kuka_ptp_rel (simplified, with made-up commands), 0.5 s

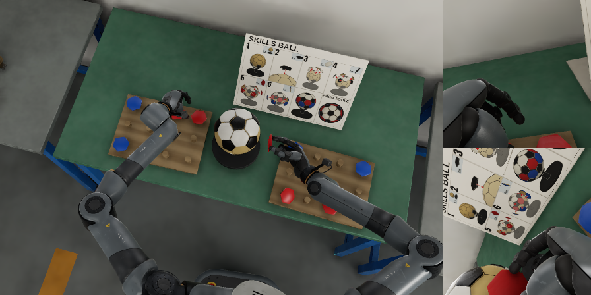R joints 65 67 -85 112 141 13 71, 607 -39 953, 24 96 16, 75 -8 -66, 20, tips 16 22 123, 26 72 125, 6 45 64, -14 43 56. L joints 56 63 -67 81 69 -35 56, 728 284 877, 6 -39 -92, -98 -19 2, 24, tips 17 -19 123, 26 -74 125, 6 -44 75, -13 -40 67. Torso joints 631. Base. Camera 103 66 2334, 32 5 -95, 14 -99 0

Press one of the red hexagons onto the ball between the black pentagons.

R: PTP_REL {A1 4.93, A2 -3.68, A3 -3.37, A4 -1.94, A5 5.86, A6 2.73, A7 -1.89}
R: GRIP(5.0)
R: SET_thumb({thumb_x 0.0, thumb_y -1.0, thumb_z -0.1})
R: SET_index({index_x 0.5, index_y 1.1, index_z 0.4})
R: SET_middle({middle_x 0.0, middle_y 0.0, middle_z 1.0})
R: SET_ring({ring_x 0.0, ring_y -0.5, ring_z 1.6})
L: PTP_REL {A1 -0.75, A2 -3.01, A3 -1.08, A4 -1.46, A5 -1.19, A6 1.11, A7 1.08}
L: GRIP(23.5)
